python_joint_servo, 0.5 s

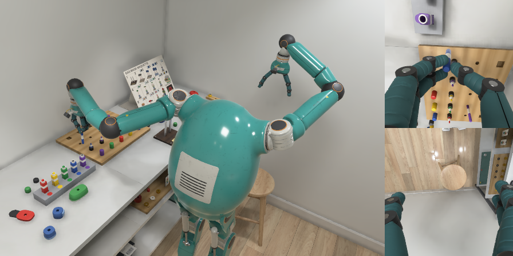R joints 116 51 -52 99 119 -115 -6, 361 -89 1233, 0 0 -100, 0 100 0, 126, tips 0 -75 146, 12 74 147, -12 74 147. L joints -65 30 85 93 -98 105 22, -221 651 976, 1 -2 -100, -2 100 -2, 2, tips 0 10 145, 12 -9 147, -12 -9 147. Torso joints 474. Base. Camera -1104 -435 1896, 74 39 -55, 52 -85 9
right.servo_j([2.017, 0.897, -0.901, 1.727, 2.076, -2.013, -0.099])
right.gripper.move(0.126)
right.move_thumb(0.000, -0.075, 0.146)
right.move_index(0.012, 0.074, 0.147)
right.move_middle(-0.012, 0.074, 0.147)
left.servo_j([-1.136, 0.520, 1.475, 1.621, -1.716, 1.839, 0.378])
left.gripper.move(0.002)
left.move_thumb(0.000, 0.010, 0.145)
left.move_index(0.012, -0.009, 0.147)
left.move_middle(-0.012, -0.009, 0.147)
torso.move(0.474)
base.move(0.000, 0.000, 0.000)

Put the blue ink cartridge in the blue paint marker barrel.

right.servo_j([2.018, 0.896, -0.901, 1.726, 2.075, -2.014, -0.099])
left.servo_j([-1.155, 0.350, 1.600, 1.530, -1.793, 1.921, 0.084])
left.gripper.move(0.000)
left.move_thumb(0.000, 0.009, 0.145)
left.move_index(0.012, -0.007, 0.146)
left.move_middle(-0.012, -0.008, 0.146)
